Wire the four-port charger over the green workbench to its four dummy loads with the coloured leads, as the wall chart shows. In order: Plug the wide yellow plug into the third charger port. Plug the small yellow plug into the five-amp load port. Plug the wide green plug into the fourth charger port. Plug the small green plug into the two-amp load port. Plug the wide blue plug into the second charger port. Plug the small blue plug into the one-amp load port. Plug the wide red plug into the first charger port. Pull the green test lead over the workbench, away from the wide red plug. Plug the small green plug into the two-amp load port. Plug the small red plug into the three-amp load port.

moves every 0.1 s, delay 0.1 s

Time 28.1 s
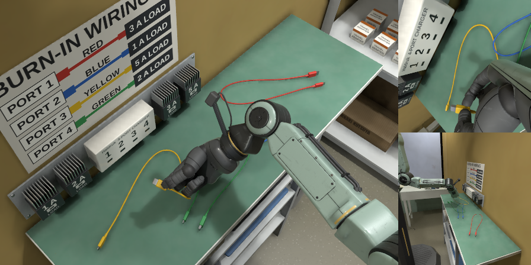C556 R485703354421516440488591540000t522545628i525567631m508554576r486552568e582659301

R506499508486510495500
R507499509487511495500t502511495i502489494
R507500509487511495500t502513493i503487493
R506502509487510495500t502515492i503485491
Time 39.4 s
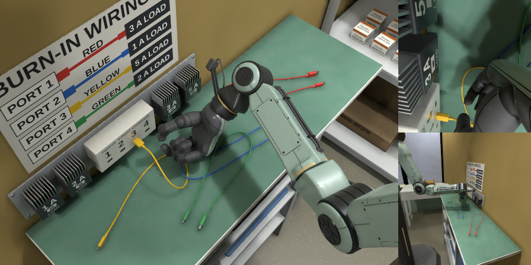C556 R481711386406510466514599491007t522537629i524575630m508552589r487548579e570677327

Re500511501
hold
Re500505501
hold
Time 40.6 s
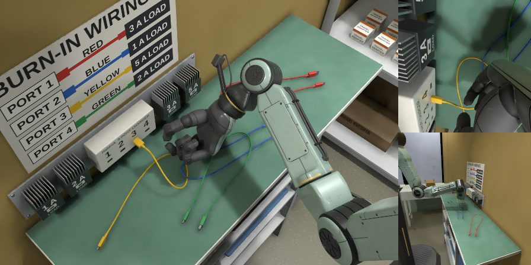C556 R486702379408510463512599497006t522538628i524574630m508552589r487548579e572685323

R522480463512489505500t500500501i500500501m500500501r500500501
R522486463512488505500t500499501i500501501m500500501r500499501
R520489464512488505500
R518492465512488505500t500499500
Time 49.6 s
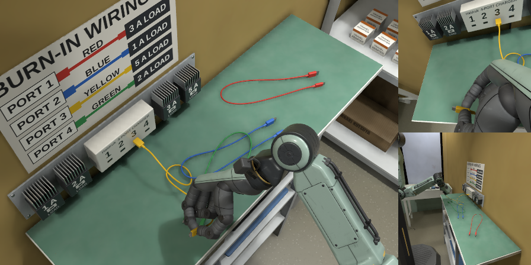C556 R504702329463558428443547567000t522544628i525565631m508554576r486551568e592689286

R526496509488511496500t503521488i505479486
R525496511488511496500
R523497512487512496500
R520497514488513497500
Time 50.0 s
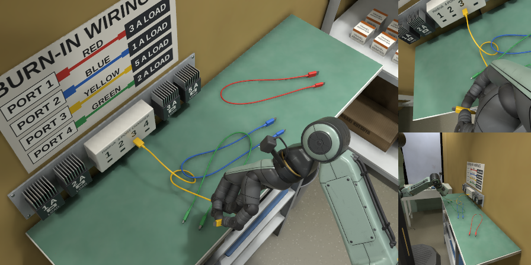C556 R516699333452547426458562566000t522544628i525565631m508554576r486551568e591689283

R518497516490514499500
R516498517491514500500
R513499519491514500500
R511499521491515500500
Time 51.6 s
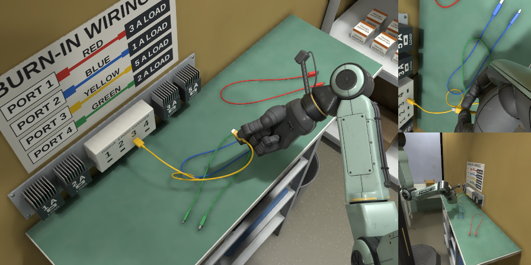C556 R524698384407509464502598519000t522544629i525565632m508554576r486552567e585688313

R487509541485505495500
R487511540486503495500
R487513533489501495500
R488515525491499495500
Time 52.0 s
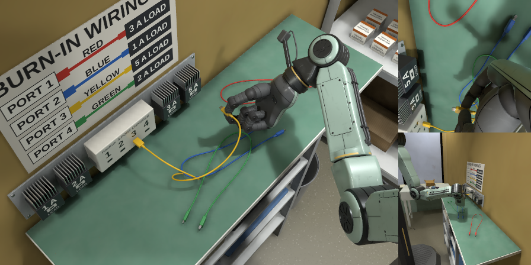C556 R518701403405507469509599495000t522544629i525565632m508554576r486552567e581682334

R488512518
R487506514
R486505513500501499500
R486506513
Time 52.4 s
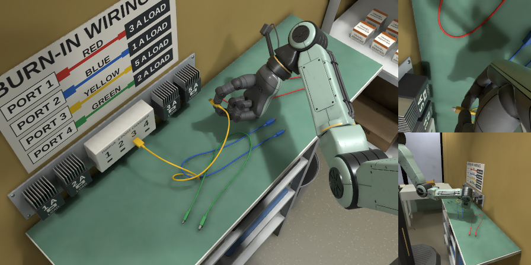C556 R512707412406508467513598487000t522544629i525565632m508554576r486552567e578675346

R486507513
R487508512
R491507509
R494505506
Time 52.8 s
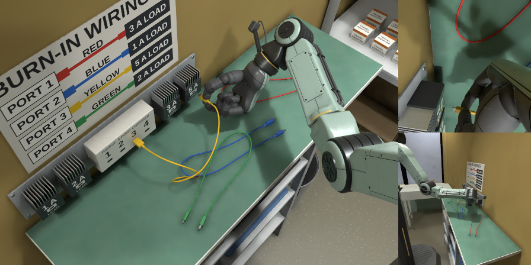C556 R506710417406508467513598486000t522544629i525565632m508554576r486552567e574671352

Rt503520488i504480486
Rt503516491i504484489m500500499
R500500500t502512494i503487492m500500498r500501499
Rt501510495i502489493r500500499
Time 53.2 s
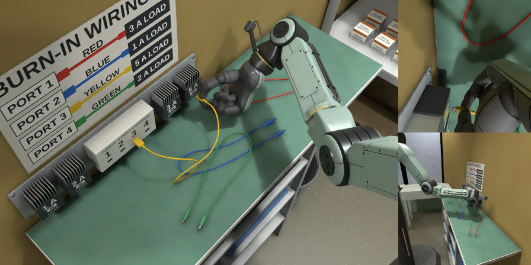C556 R504711419406508467513598487000t522544629i525565632m508554576r486552567e574670354

Rm499500500
R499499502m500500501r500499501
R499498503
R498499503
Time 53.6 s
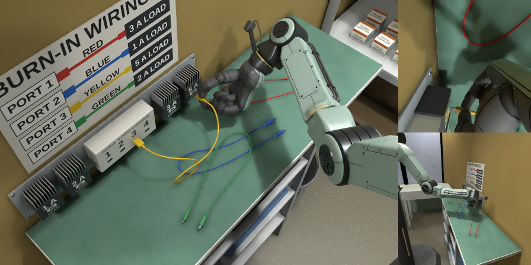C556 R504711420406509467514598487000t522544629i525565632m508554575r486552566e573669354

R498500503
R498500502
R498500501
R497500500t502512494
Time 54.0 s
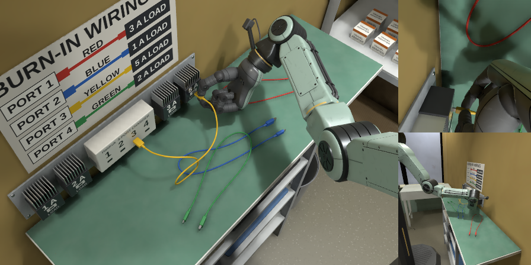C556 R503711420406508467513598487000t522544629i525564632m508554575r486552567e573668356

R496500499t503514493i503486491
R496500499t503516492i503484490
R496500499t503518490i504483488
R496500501t504520489i504481487
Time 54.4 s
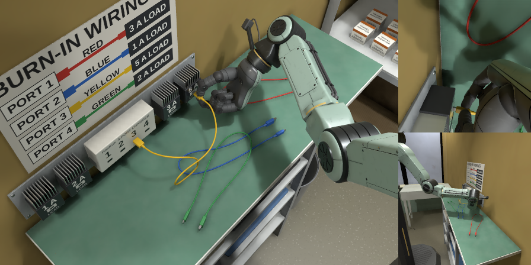C556 R503711420406509468514598487000t522544629i526564632m508554575r486552567e573668355

R497500503t504522487i504479485
R497500504
R497500504
R497499504
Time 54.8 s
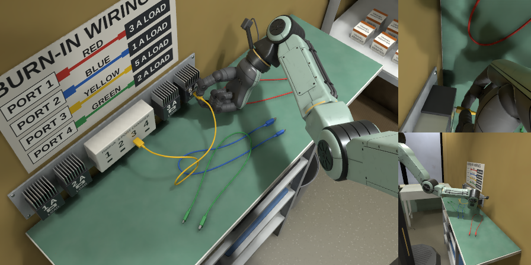C556 R502711421406508467513598487000t521544628i525565632m508554575r486552567e572668356

R496499505
hold
hold
R496499504
R495500505
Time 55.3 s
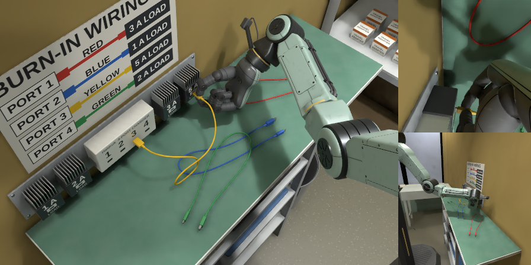C556 R502711421406509467514598486000t520545628i525565632m508554575r486552567e572667357

R494500506
R495499505
R494499505
R494499505
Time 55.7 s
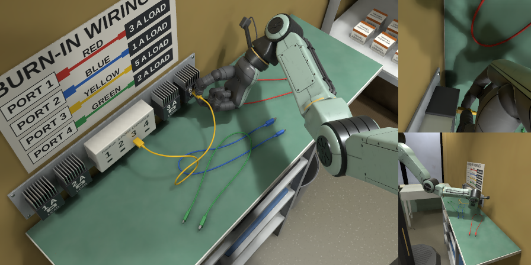C556 R501711422406508467514598486000t519545628i525565632m508554575r486552567e572666357

R493499506
R492499506
R492499507
R492499507t508520489
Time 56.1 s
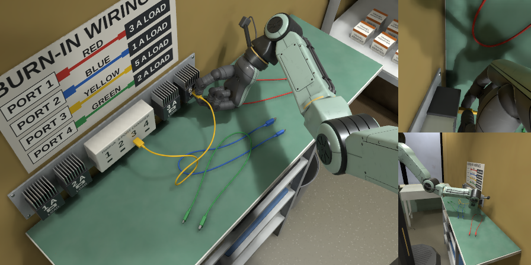C556 R501711422406508467514598486000t518545627i525565632m508554575r486552567e571666358

R492499506
R493499505
R495500503
R497500502
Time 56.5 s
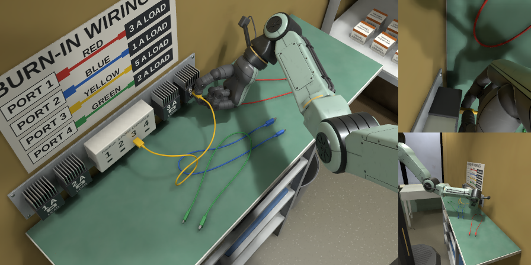C556 R501711423406509468514598486000t517546627i525565632m508554575r486552567e571665359

R499500500
R500500498
R500500498
hold
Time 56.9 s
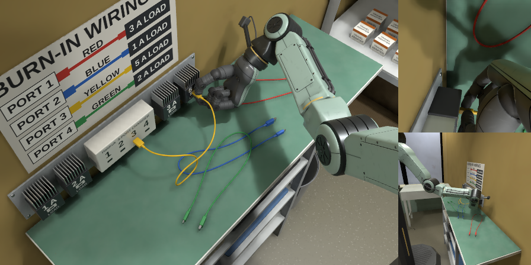C556 R501711422406509468514598487000t518545628i525565632m508554575r486552567e572666358

hold
Rt503511495i502488493
Rt499500500i500499500
Rt500499500i500501500
Rt500499500
Rt500499500i500501500
Rt500499500i500501500
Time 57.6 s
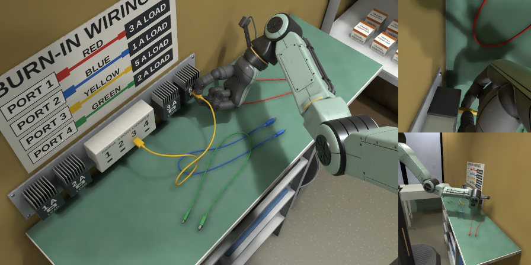C556 R501711422406509467514598487000t518544628i525566632m508554575r486552567e572666358

Rt501495500i500505499m500500501r500500501
Rt503490500i499511498m500499506r500498506
Rt504492501i499508499m500497509r500497508
Rt503497501m500498509r500497508
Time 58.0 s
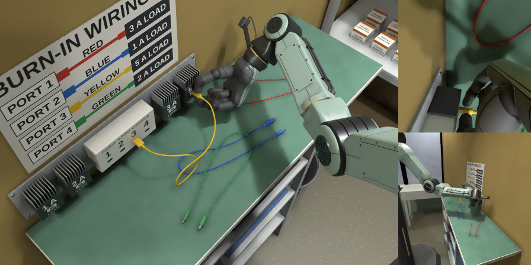C556 R501711422406509467514598487008t520537628i524574631m508553579r487550571e572666358

R503500500t501501501i499500500m499500507r500499506
R507500501t501503500m499501505r500500504
R513500501
R519500501m500500502
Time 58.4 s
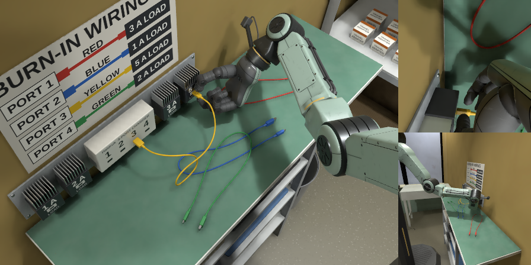C556 R503711422406509467514598487008t522537629i523576631m508552588r487548579e572667357

R522500499r500500501
R522499497
R516499497
hold
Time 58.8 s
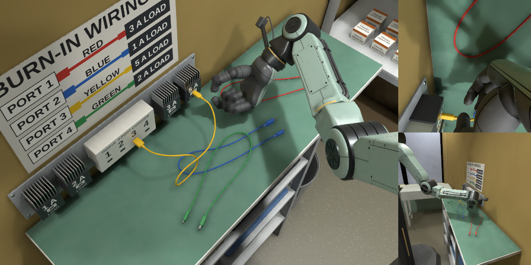C556 R512711422406509468514598487007t522538629i523576631m508552589r487548580e576668356

hold
hold
hold
R503490496502499501500
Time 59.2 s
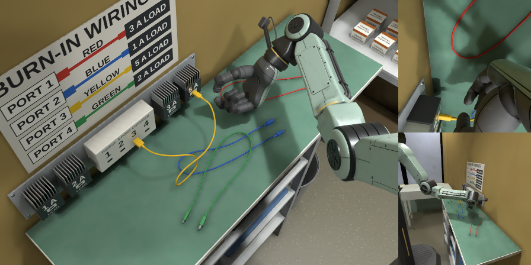C556 R513711422406509467514598487007t522538629i523576631m508552589r487548580e577669356

R505480491504498501500
R505477486507495503500
R503478482511493505500
R502482482513492506500
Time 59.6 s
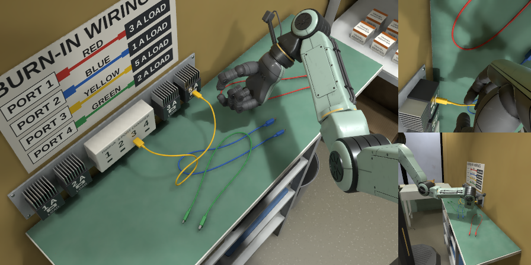C556 R515703417407509463511599496007t522538629i523576631m508552589r487548580e578672351

R501488483514492506500
R501492484514491506500
R500493484513490506500
R499495484513490506500
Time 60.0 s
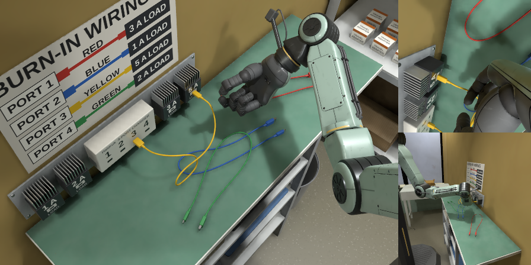C556 R516698409412510454502598518007t522538629i523576631m508552589r487548580e580677343

R499497483513489505500
R499497484513489505500
R498498485512489505500
R498499485512488504500
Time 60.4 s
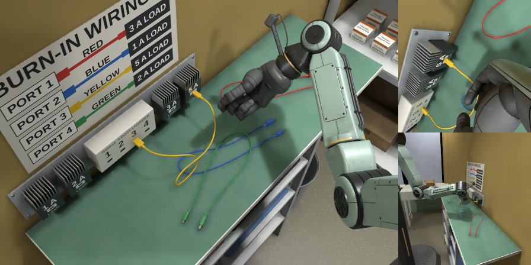C556 R516696402419514442490592537007t522538629i523576631m508552589r487548580e580680338

R498500484513488504500
R498500485513489504500
R498500485513490504500
R498501485514490505500
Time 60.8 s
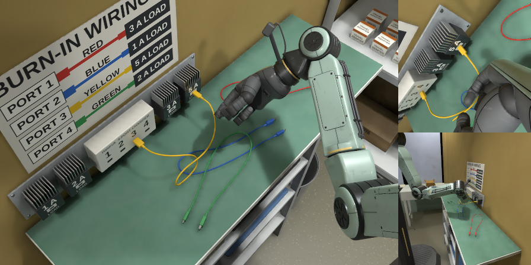C556 R515696394430522433476582552007t522538629i523576631m508552589r487548580e580682333

R498502485514490505500
R498502485513490504500
R497502485513490504500
R497503485514490504500
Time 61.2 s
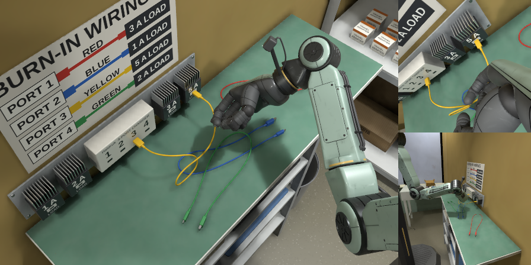C556 R515698387439533428462567563007t522538629i523576631m508552589r487548580e580684327

R497503485514490504500
R497504485513490504500
R497504485514490504500
R497504485514490504500
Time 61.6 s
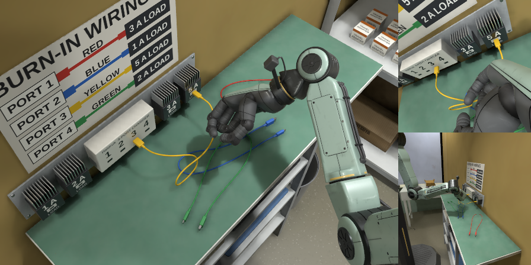C556 R514700381448545428448550569007t522538629i523576631m508552589r487548580e581686321

R497504486514491504500
R498505485514491504500
R497506485514490504500
R497506485513490503500
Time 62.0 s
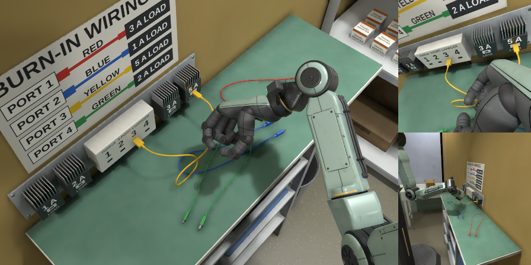C556 R513702375454557432437533570007t522538629i523576631m508552589r487548580e581688314

R497507485513491503500
R497507485514491503500
R496508485514490503500
R496508486514490503500
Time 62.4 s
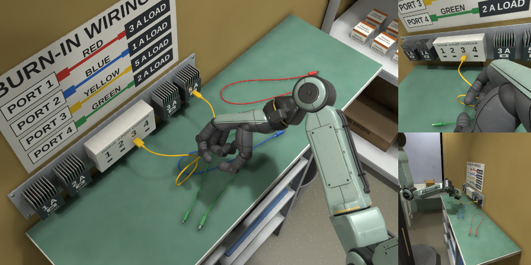C556 R512706368462570440424513564007t522538629i523576631m508552589r487548580e583689307

R497510486514491503500
R497511485514491503500
R497512485514491503500
R497515486514492503500
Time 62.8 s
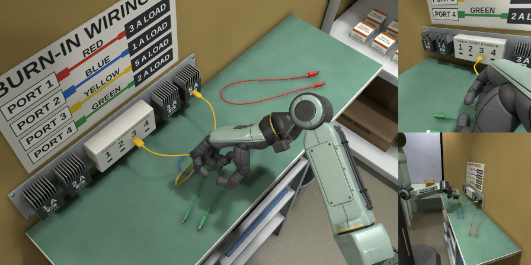C556 R511711362466581452415496552007t522538629i523576631m508552589r487548580e585690299

R497517487513492503500
R498518490509494502500
R499516494505497501500
R499509498
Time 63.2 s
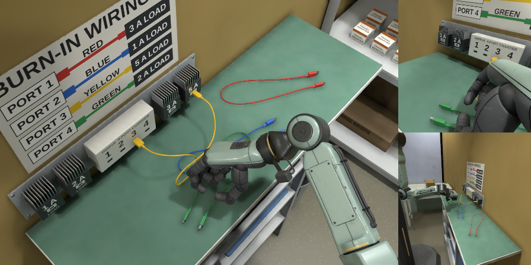C556 R510719357468587462410485542007t522538629i523576631m508552589r487548580e587690292

hold
hold
hold
R498501494501499500500
R495502488501498500500
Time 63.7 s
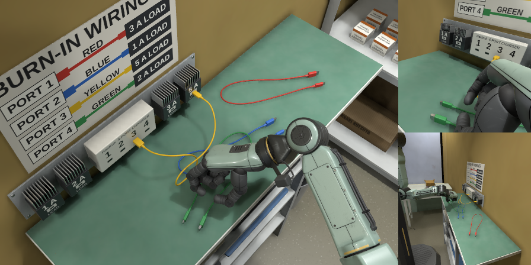C556 R509720357468587463410484541007t522538629i523576631m508552589r487548580e588690291

R494505485500498500500
R493509485500498500500
R494514487500498500500
R496517491500498500500
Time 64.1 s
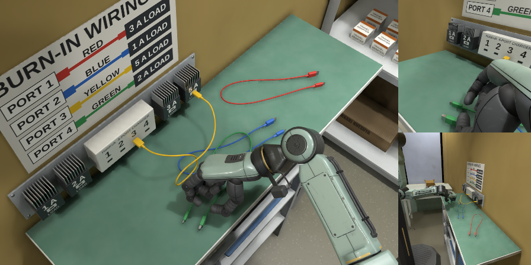C556 R507723351469588463409484538007t522538629i523576631m508552589r487548580e589690288

R498515495
R499513498
R500510499
R500507500
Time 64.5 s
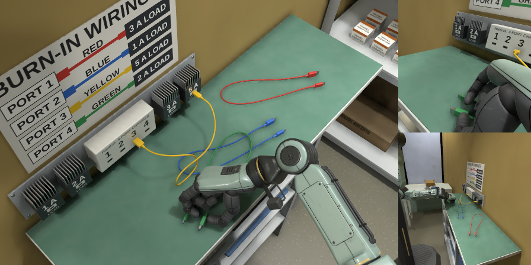C556 R506730348470588462408484536007t522538629i523576631m508552589r487548580e590690286

R500505501
R500506500
R500506500t499499501i500499500
hold
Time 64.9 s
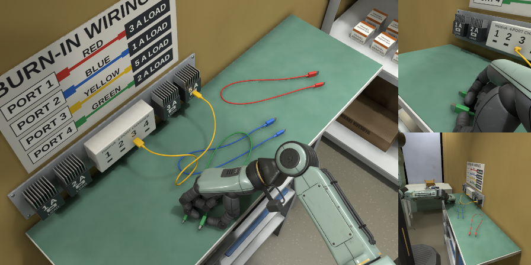C556 R506731348470588462408484536006t523538628i524576631m508552589r487548580e590689286

Rt498498501
hold
Rt498499501i500498500
Rt498503501i500495500
hold
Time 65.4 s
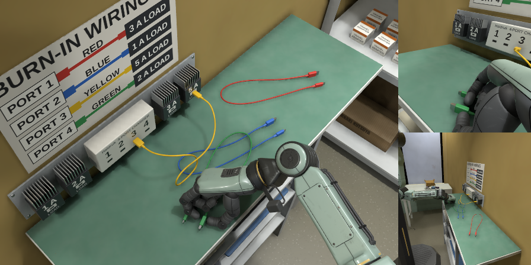C556 R506731349469588463408484536006t524538628i524574631m508552589r487548580e590689286

Rt498503501i500495500
Rt499503500i500495500
hold
Rt500503500i501495500
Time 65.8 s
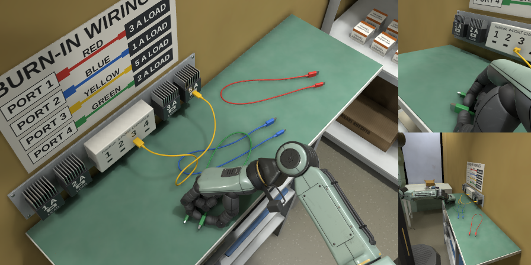C556 R506731349469588463408483536000t523542628i524569630m508552589r487548580e590689286

Rt500499500i500501500
Rt500501499i500499499m500500499r500500499
Rt500503498i500497498m500500496r500500496
Rt500504498
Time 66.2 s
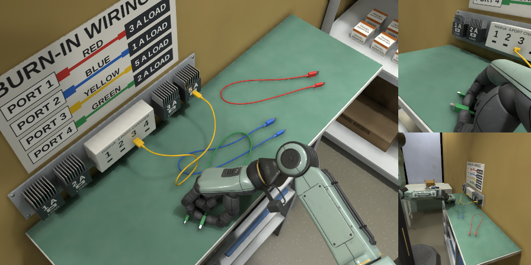C556 R506731349469588463408483536000t523543628i525567629m508552589r487548579e590689286

R500501499m500500496r500500496
R499495499t500505498i500497499m500500496r500500497
R499486499m500500496r500500497
R500480500t500503500i500498500m500500496r500501497
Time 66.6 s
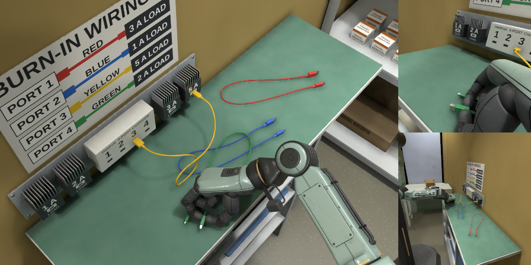C556 R506731348470588463408484537000t522544628i525567629m508552584r487549574e590690286

R501480500t501501500i500499500m500500496r500501497
R500484500m500501497r500501498
R499491500m500501500r500501499
Rt500502499i500498499r500501500
